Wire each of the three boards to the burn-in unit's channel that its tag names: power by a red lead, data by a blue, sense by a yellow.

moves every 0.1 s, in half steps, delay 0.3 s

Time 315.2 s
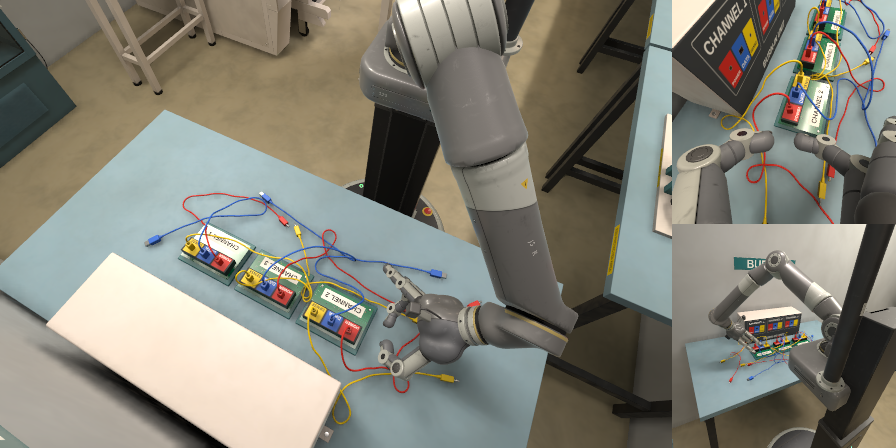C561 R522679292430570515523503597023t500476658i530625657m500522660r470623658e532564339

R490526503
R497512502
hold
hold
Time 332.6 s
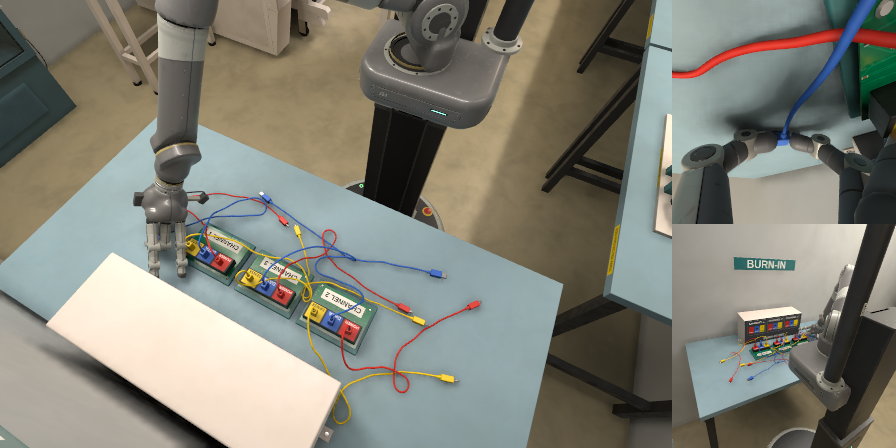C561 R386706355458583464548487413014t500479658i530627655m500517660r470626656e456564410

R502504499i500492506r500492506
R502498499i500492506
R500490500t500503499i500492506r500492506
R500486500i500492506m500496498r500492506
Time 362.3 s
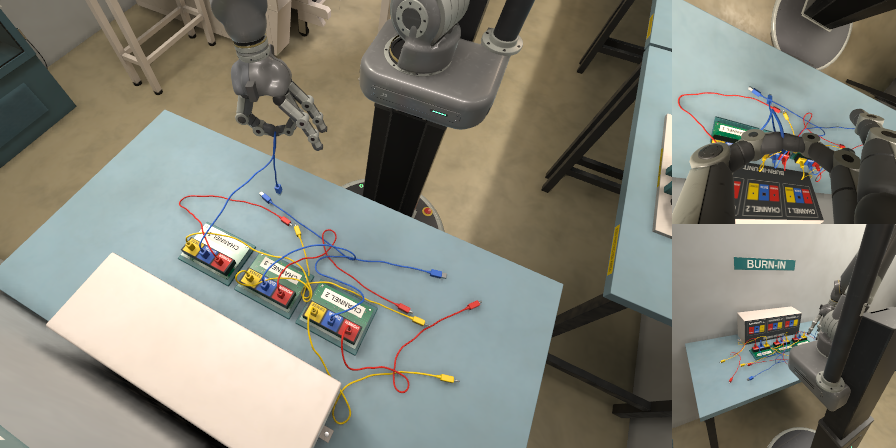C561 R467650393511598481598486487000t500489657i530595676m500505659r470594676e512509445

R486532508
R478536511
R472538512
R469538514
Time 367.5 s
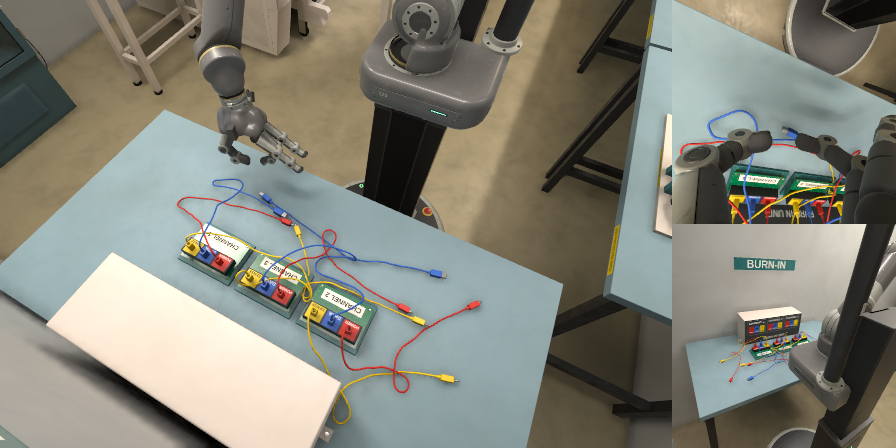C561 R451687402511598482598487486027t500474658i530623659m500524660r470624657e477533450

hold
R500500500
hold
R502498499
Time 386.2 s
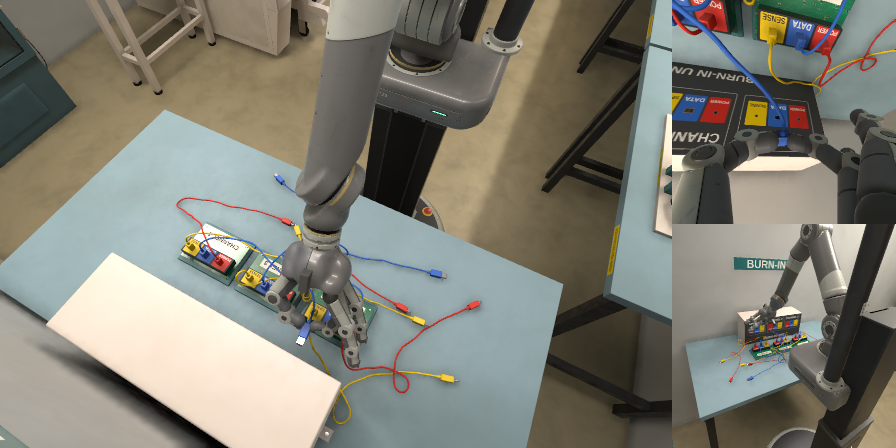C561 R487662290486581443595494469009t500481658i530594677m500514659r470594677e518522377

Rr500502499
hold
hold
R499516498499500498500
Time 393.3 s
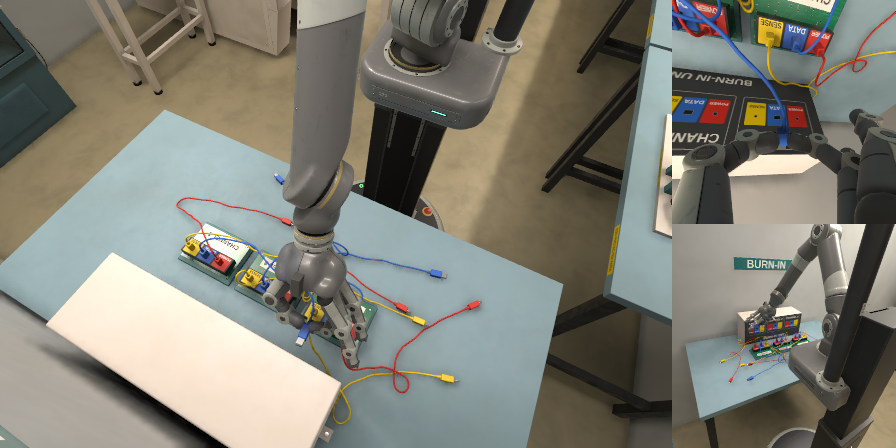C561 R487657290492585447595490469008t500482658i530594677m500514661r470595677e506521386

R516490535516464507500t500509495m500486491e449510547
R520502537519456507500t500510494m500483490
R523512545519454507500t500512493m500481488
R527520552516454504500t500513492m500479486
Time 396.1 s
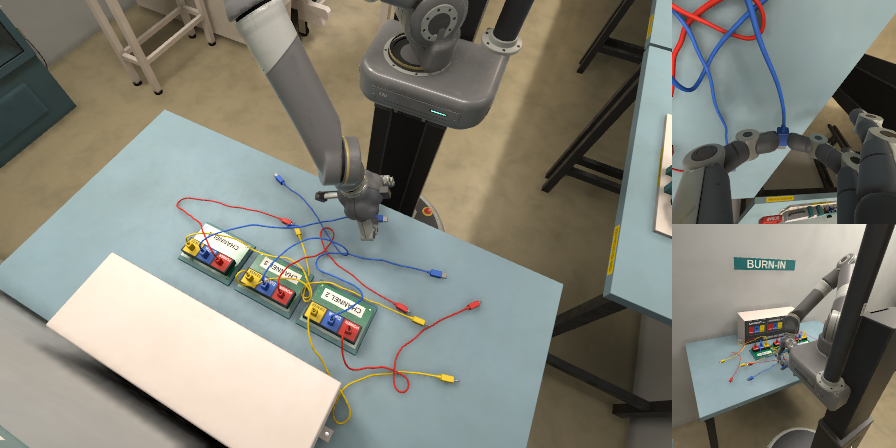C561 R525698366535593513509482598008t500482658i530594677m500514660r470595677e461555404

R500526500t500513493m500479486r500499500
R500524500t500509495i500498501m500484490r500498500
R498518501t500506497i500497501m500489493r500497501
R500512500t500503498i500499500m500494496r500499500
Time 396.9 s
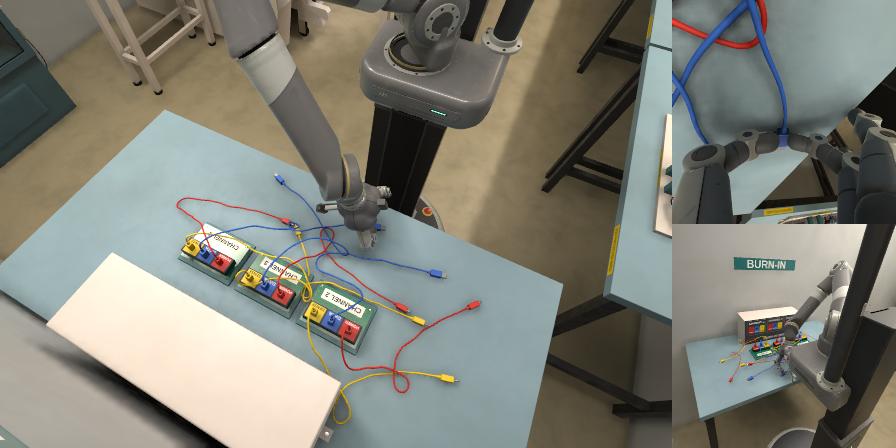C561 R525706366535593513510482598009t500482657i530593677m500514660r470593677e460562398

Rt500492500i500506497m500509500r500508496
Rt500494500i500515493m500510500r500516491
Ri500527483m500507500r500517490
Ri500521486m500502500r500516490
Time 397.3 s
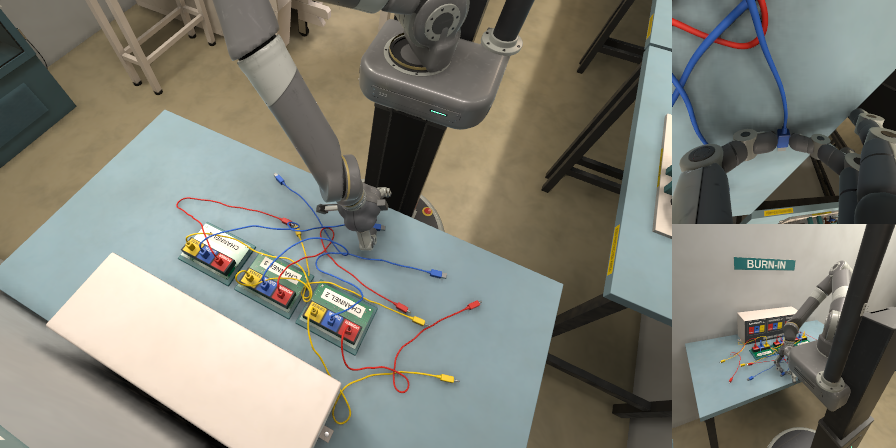C561 R525706366535593513510482598020t500476658i530597675m500520660r470598675e460562398

Rr500514490
Ri500507494r500512491
Ri500505496
Rr500504496
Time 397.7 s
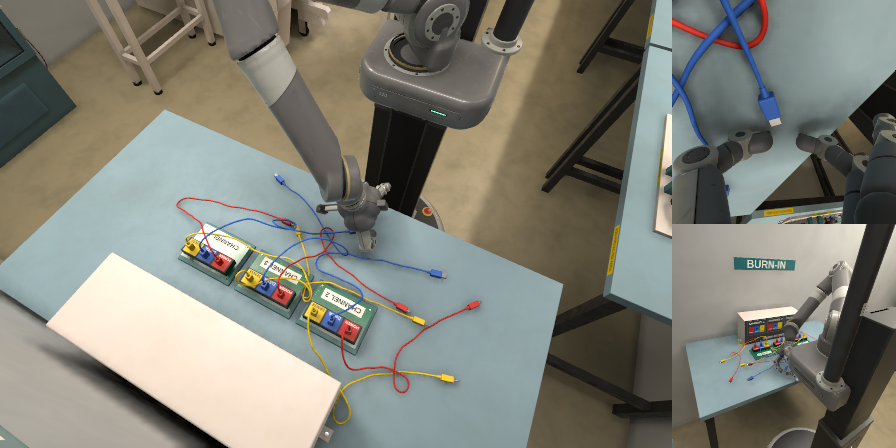C561 R525706366535593513510483598027t500474657i530620661m500524660r470618663e460562398

Rr500504496
Rr500504496
Rr500503497
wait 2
R500496500r500503497
R500482500e498486504
R500466500r500503497e498470504
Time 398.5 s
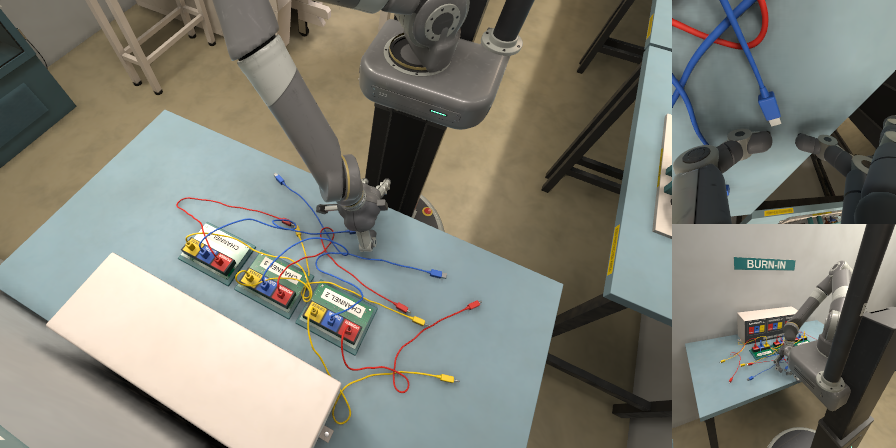C561 R525706366535593513510483598027t500474658i530625657m500524660r470620661e460562398

R500456500r500503497e499458503
R500452500r500503497e500454504
R500454500r500503497e501456502
R500458500e500458500
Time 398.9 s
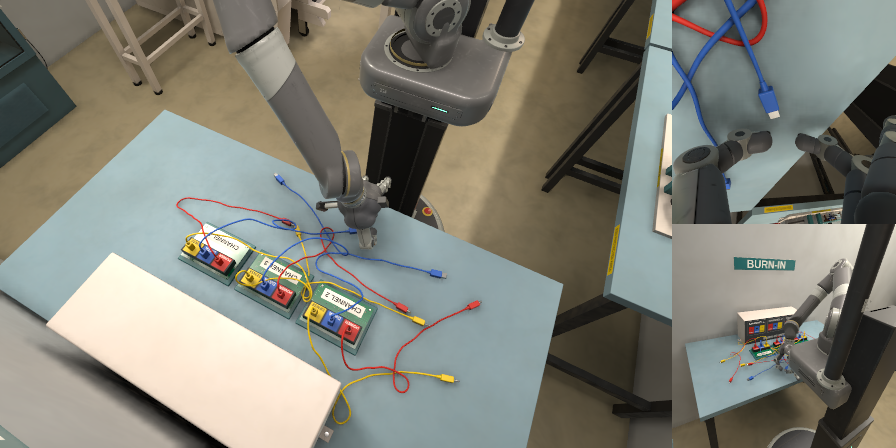C561 R525699366535593513510483598027t500474658i530624657m500524660r470618663e460556399

R500466500e500466496
R500482500e498480492
Rr500506495
hold
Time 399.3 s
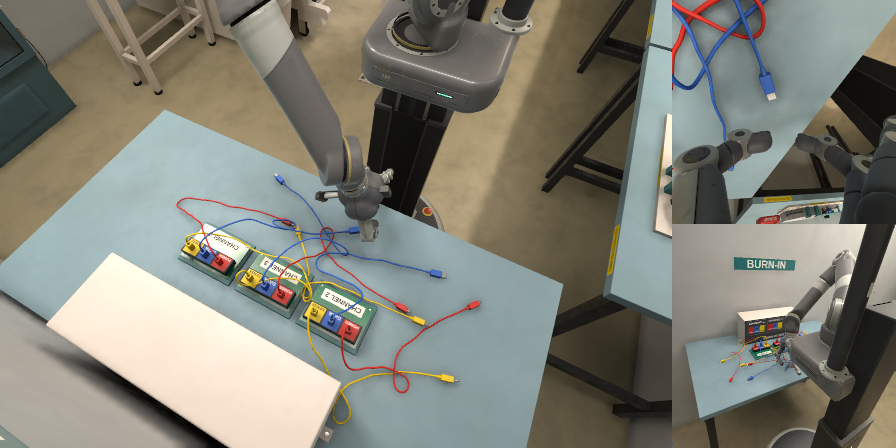C561 R525691366535593513510483598027t500474658i530624657m500524660r470616665e460546399

hold
Rr500505496
Rr500505496
R497492499498494504500r500505496
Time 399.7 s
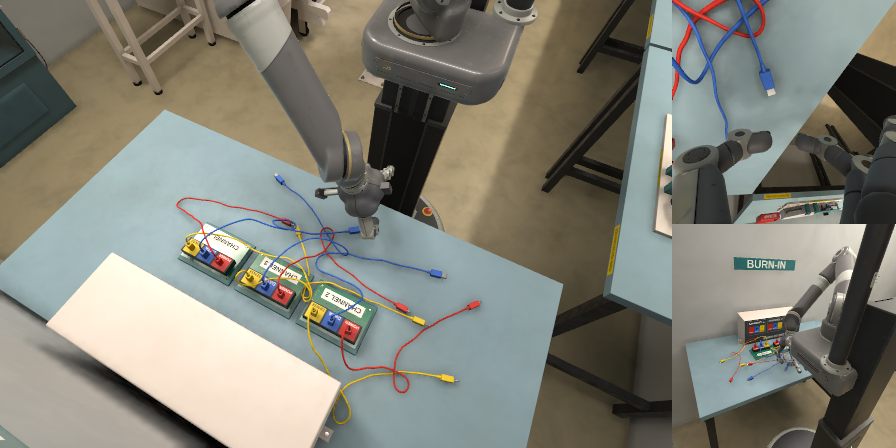C561 R525690366535593513510483598027t500474658i530624657m500524660r470618663e460546398

R493484497496484512500r500504496
R478482495491476520500r500503497
R457486491483468527500
R447496490481470526500
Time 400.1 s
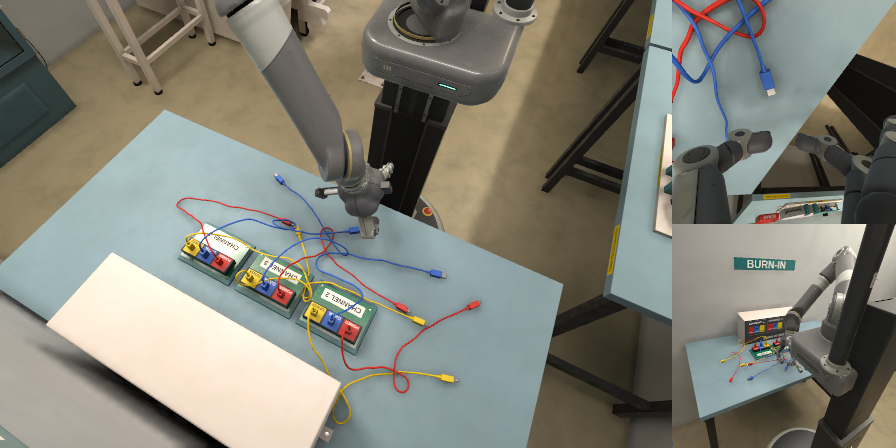C561 R524688366532594513507484598027t500474658i530624657m500524660r470622659e462542396

R448508492481478519500
R463518492485488509500
R482524497e489520497
R495520499e488522496
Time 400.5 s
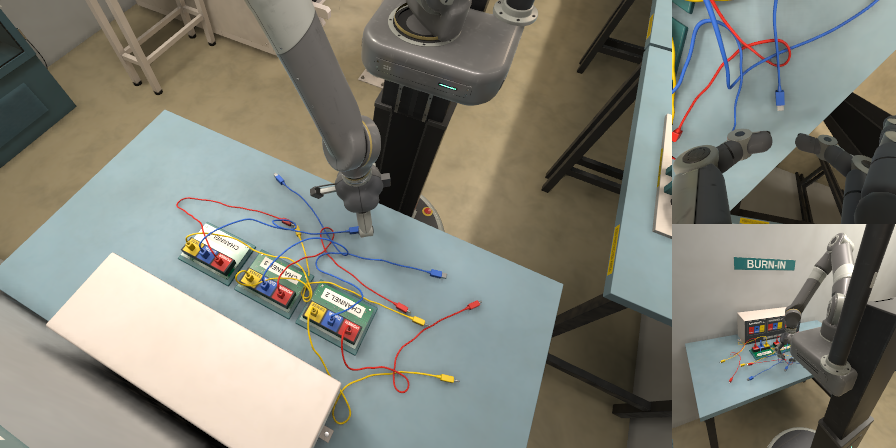C561 R515687364513599506487496599027t500474658i530624657m500524660r470624657e472531390

Re495510496
hold
hold
hold
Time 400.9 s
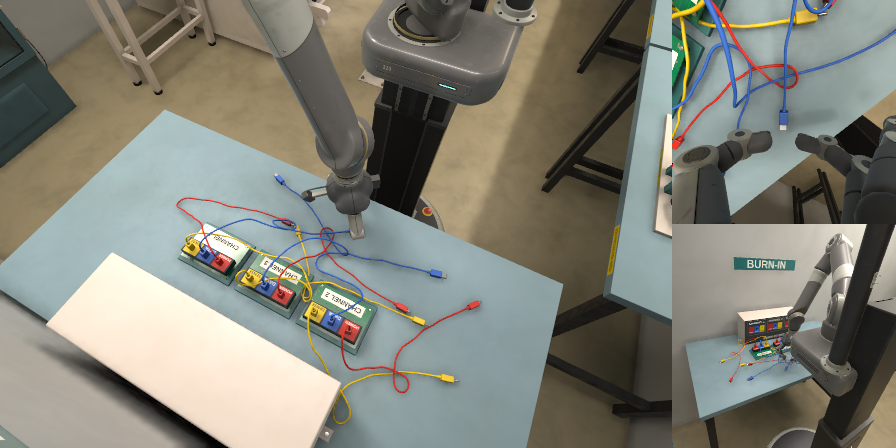C561 R511691363511599501484500599027t500474658i530624657m500524660r470624657e470534390

R493486488
R489476478500498500500
R500486496
R510504517500498500500
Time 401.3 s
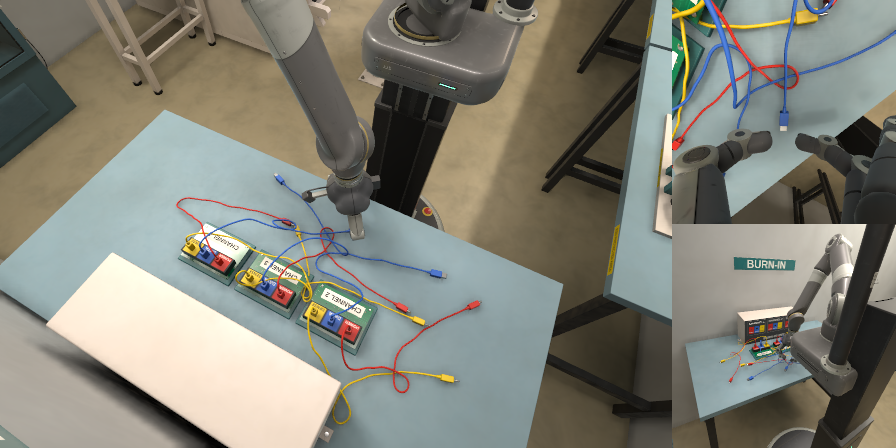C561 R511691363510599502484500599027t500474658i530624657m500524660r470624657e471532390

R510514517500498500500
R504518507
hold
hold
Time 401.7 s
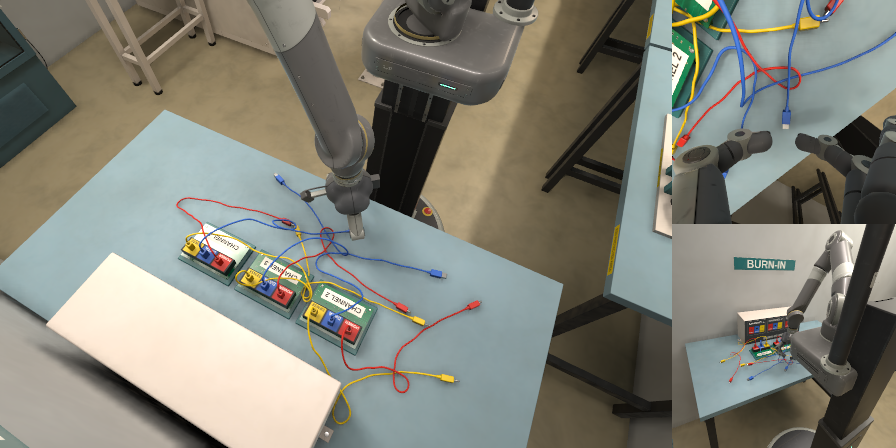C561 R511689363510599501483500598027t500474658i530624657m500524660r470624657e472532389

R500500500
hold
hold
hold
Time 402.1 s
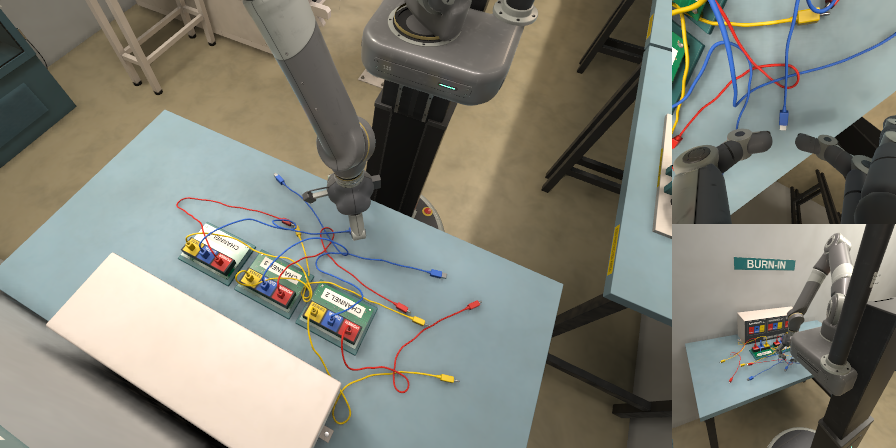C561 R511691363510599502482500598027t500474658i530624657m500524660r470624657e471533388

hold
R497474495
R494448490e523450526
R493430488497500502500e527436544
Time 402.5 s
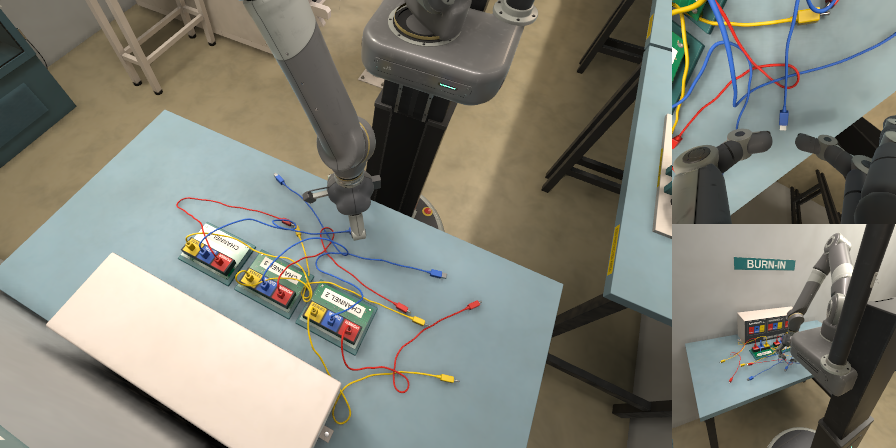C561 R511691363510599502482500598027t500474658i530624657m500524660r470624657e471533388

R493424488492502502500
R493446493485510495500
R497476499478522487500
R498498504477532477500
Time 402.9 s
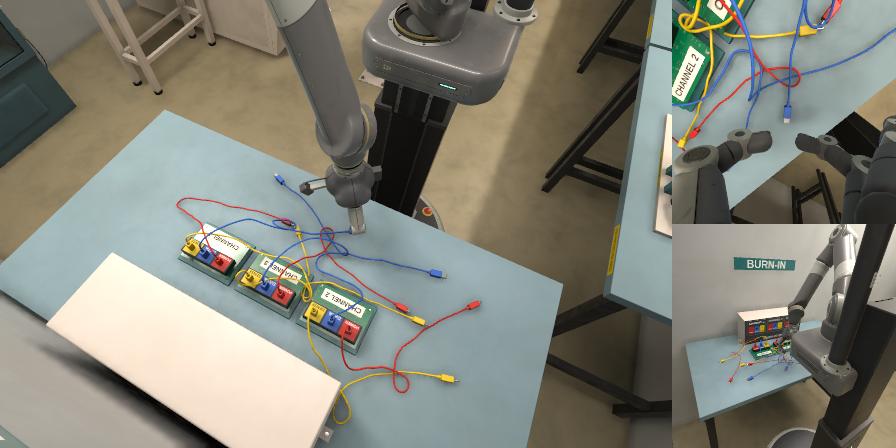C561 R509677360509600499483503599027t500474658i530624657m500524660r470624657e478520397

R499510505479538469500
R498518508485532472500
R500524507491522477500e479524501
R503524505495516480500e506506456
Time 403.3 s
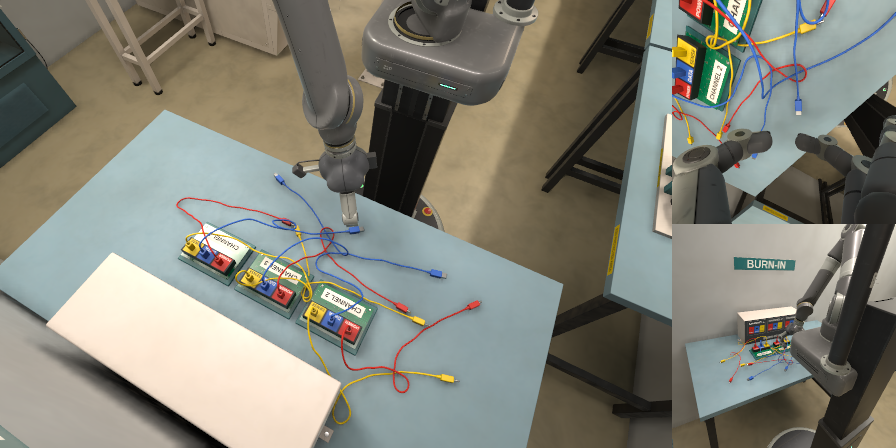C561 R509675360523595478511520597027t500474658i530624657m500524660r470624657e473519410

R504524502495516480500e499514461
R501534506497512476500
R499544510499506472500
R502544508503492475500
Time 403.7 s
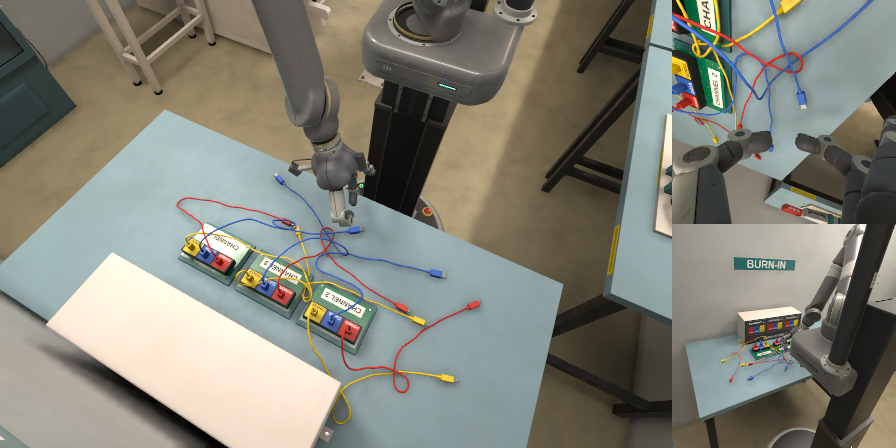C561 R510680361533590470525522594027t500474658i530624657m500524660r470624657e470524407

R505540504506476480500
R504530502512466486500
R501522502515460491500
R501518497517454494500
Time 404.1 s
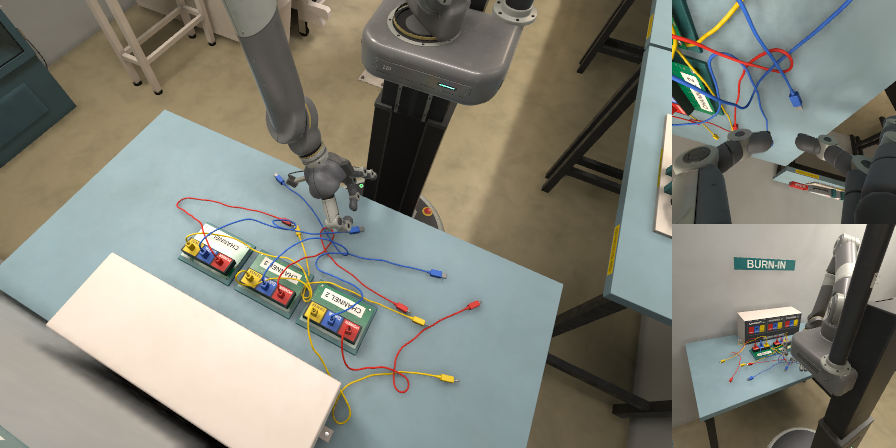C561 R511690363553582477520514597027t500474658i530624657m500524660r470624657e469534392

R501514495520450497500
R503512493521452499500
R503510493517458501500
R502510496514466501500
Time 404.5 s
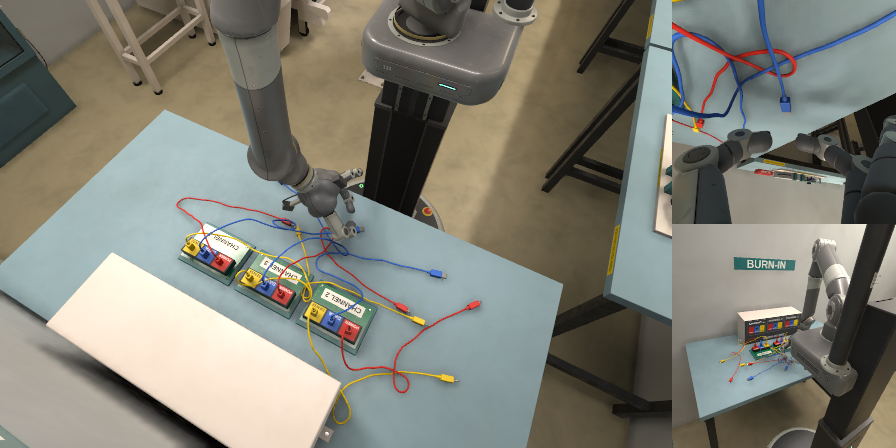C561 R511693364559580504490502600027t500474658i530624657m500524660r470624657e481540369

R503512498510480501500
R503512498504490502500
hold
R500502500
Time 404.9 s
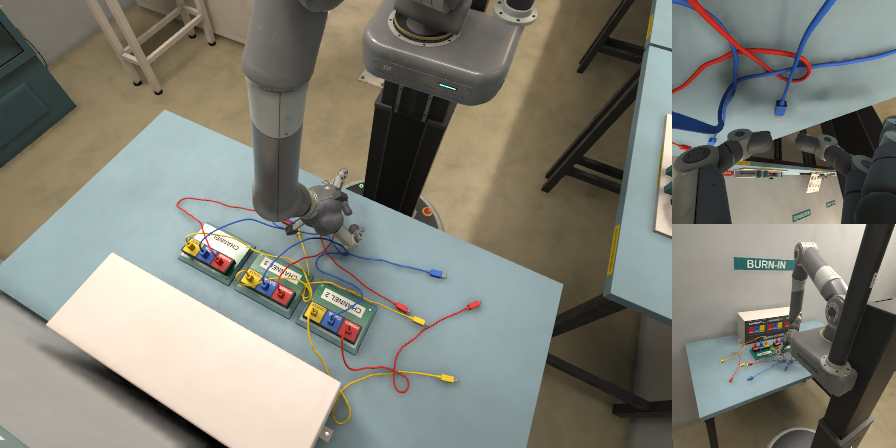C561 R511695364555579528466491594027t500474658i530624657m500524660r470624657e493545356

hold
R500500500
hold
hold
R501516502501500497500
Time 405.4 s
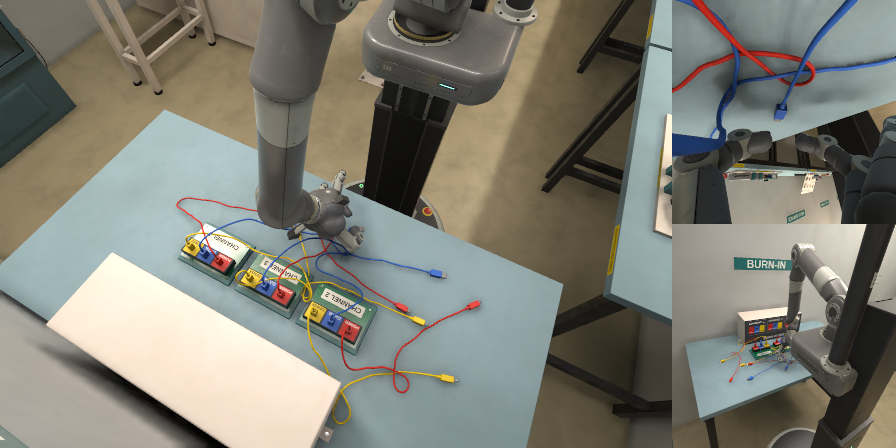C561 R511696363554579529464491593027t500474658i530624657m500524660r470624657e494546355

R504534502
R503542501
R502540499
R500532500
R500522500
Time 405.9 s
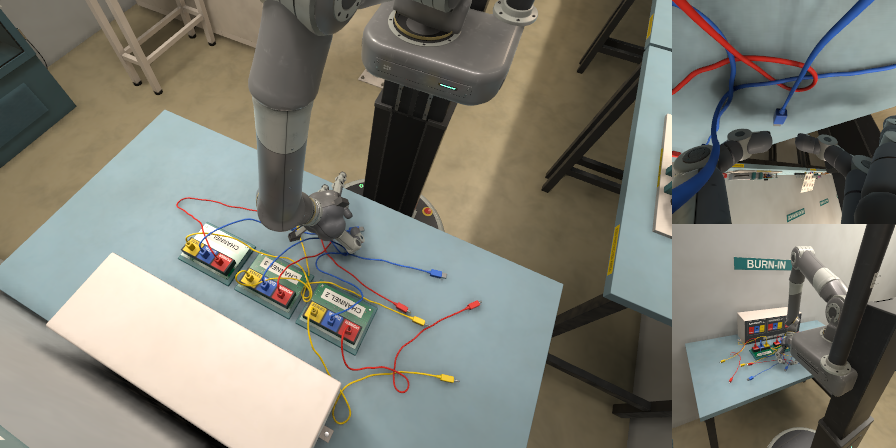C561 R512702364555578529464491593027t500474658i530624657m500524660r470624657e492552353

R500510500
R498506501500502500500t500503501m500496500
R498506501t500504501
Rm500495500
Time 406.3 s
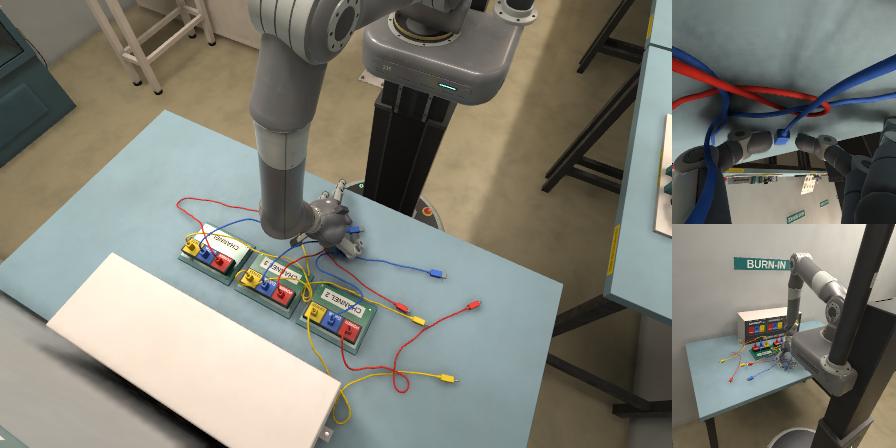C561 R512707364555578529464491593027t500474657i530625656m500524660r470624657e491556352

Rt500503501i500499501m500495500
Rt500502501m500495500
Rt500502501m500495500
Rt500503501m500495500
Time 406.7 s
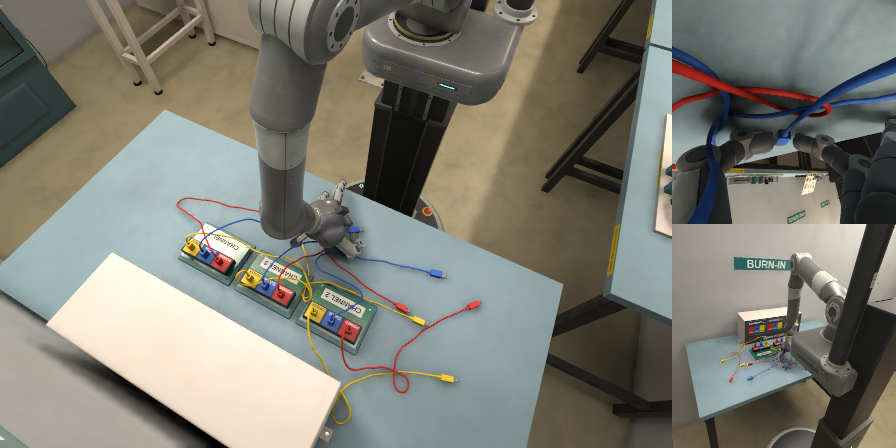C561 R512707363555578529465491593019t500477656i530626656m500520660r470624657e491556352

Rm500500501
Rt500500501i500498502m500497499r500499501
Rt500502499i500494505m500494497r500493506
Ri500491507
Rr500492506
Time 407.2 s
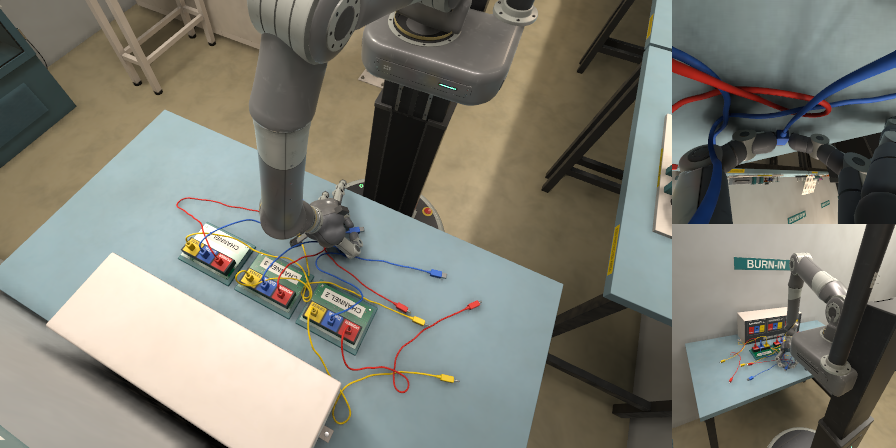C561 R512707363555578528465491593013t500479657i530626656m500516661r470624657e491556353

Rr500492506
R500498500t500503500r500492506
R500492500499500498500r500492505
R502486499i500492506r500492505
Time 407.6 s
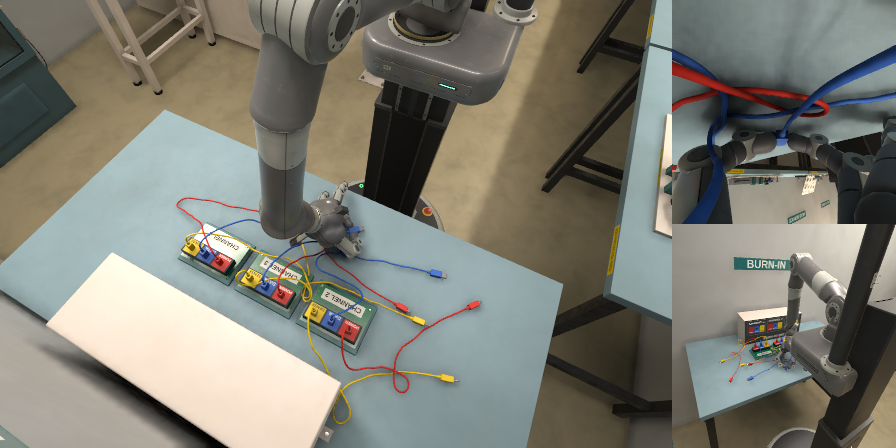C561 R512707364555578529465490593012t500479657i530624657m500514660r470617663e491556352

R502484499i500492506m500495498r500492505
R500484500i500492506m500496499r500494503
R500488500t500502499m500497499r500499500
R500492500i500495504r500503498
